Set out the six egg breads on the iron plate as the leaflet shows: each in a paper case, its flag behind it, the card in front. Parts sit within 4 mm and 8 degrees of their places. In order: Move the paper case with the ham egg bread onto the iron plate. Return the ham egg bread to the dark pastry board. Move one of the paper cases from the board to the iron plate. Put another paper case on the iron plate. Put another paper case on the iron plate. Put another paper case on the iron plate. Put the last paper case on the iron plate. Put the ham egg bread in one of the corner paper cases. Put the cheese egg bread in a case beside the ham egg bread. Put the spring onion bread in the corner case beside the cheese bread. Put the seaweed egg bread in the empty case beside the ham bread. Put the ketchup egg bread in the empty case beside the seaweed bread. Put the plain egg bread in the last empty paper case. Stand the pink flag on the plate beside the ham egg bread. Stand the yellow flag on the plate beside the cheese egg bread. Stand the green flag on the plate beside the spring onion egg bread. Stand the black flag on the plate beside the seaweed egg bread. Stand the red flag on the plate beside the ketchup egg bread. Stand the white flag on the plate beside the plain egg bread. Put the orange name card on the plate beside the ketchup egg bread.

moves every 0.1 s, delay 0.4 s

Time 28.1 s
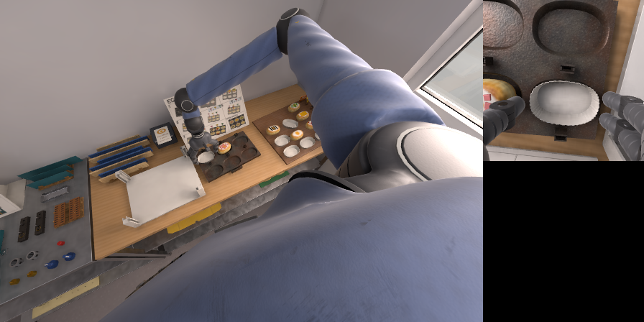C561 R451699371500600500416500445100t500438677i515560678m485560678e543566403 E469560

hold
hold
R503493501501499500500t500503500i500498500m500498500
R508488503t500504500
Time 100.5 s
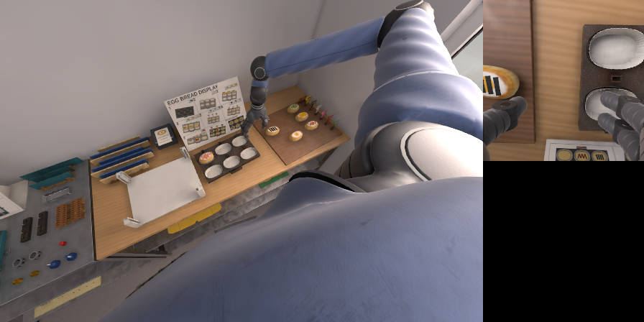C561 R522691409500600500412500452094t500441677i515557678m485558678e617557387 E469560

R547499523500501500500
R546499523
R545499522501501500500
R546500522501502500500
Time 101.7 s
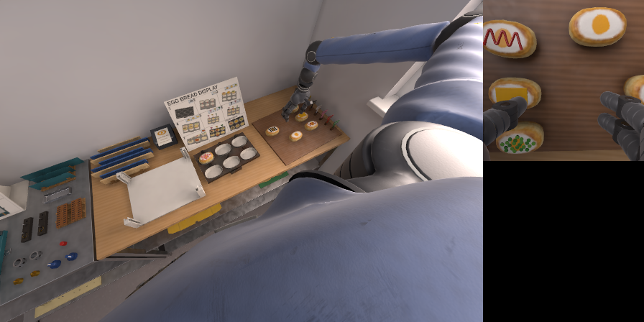C561 R583692442500600499410499455094t500441677i515557678m485558678e644554367 E469560

hold
hold
hold
R499507499
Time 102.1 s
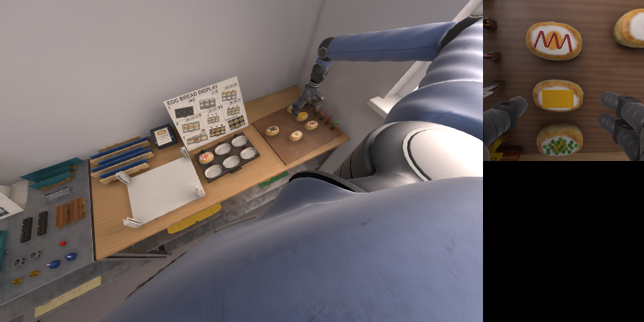C561 R598692449499600500410499456094t500441677i515557678m485558678e646553365 E469560

R500515500
R500519500
R500519499
R500516498
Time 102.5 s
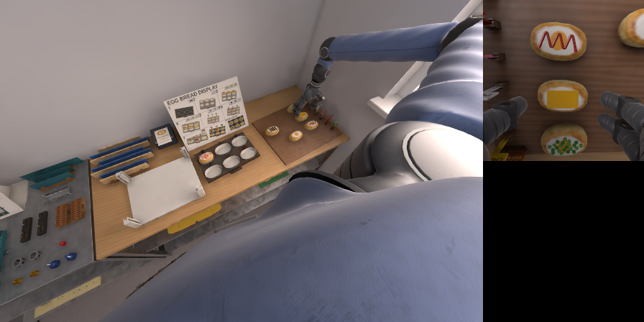C561 R599692450500600500410500457094t500441677i515557678m485558678e646553364 E469560

R500510498
R499504498
hold
hold
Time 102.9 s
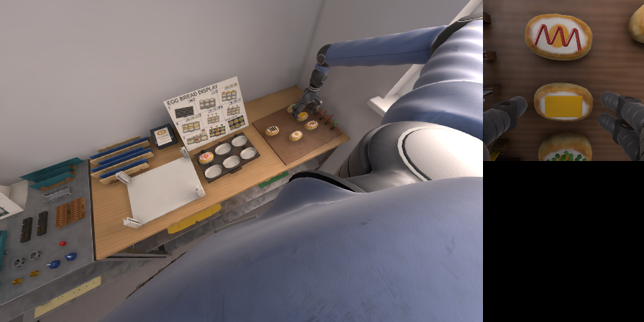C561 R599701450500600500410500457094t500441677i515557678m485558678e643556367 E469560

Rt500505500i500496500m500496500
R500498499t500506500m500495500
Ri500496500m500495500
Rt500504500i500495500m500495500
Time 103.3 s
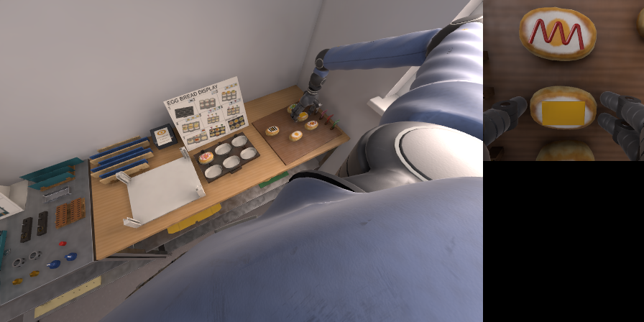C561 R599704450500600500410500457094t500441677i515557678m485558678e642557368 E469560

Rt500504500i500495500m500495500
Rt500504500i500495500m500495500
Rt500502500i500499500m500498500
Rt500506500i500496500m500496500
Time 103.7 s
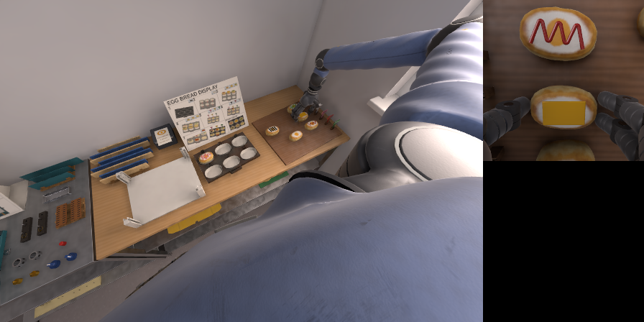C561 R599704450500600500410500457085t500446677i515554678m485553678e642557368 E469560

Rm500496500
hold
Rt500504500i500496500m500496500
hold
Rt500502500
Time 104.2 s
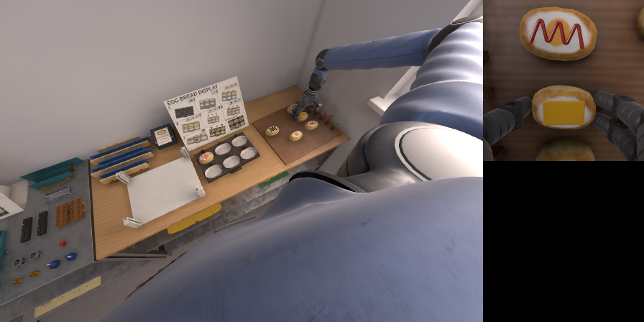C561 R599704450500600500410500457078t500449677i515550678m485549678e642557368 E469560

hold
hold
R500497498
Ri500499500e495498505
Rt500501500m500499500
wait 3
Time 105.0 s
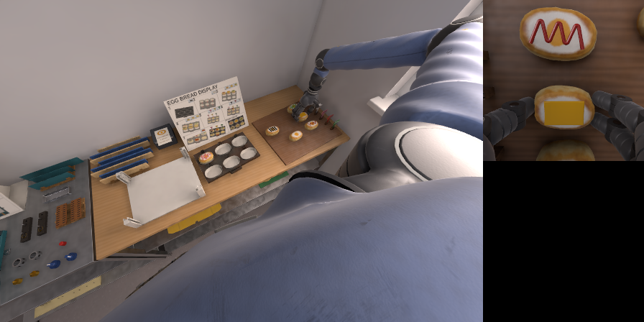C561 R599704450500600500410500457071t500453677i515547679m485546678e643557368 E469560

R498488498
R494478496
R487478492
R478483487
